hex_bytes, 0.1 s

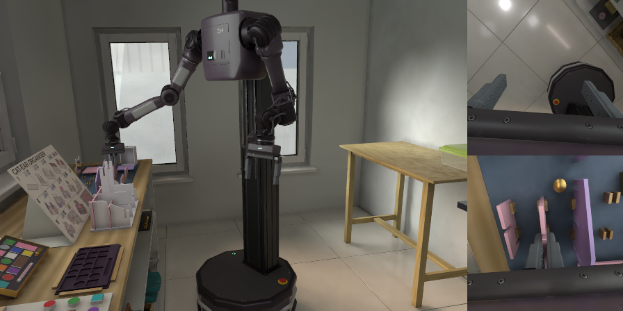R -639 440 1737, 0 100 0, -98 0 -18, 4. L 88 348 1149, -11 99 -13, -77 0 64, 110. Base. Camera 1251, -1 22 97, 100 3 0

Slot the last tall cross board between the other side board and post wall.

8037FC7F5800800800FFA800800800800800800000800800800
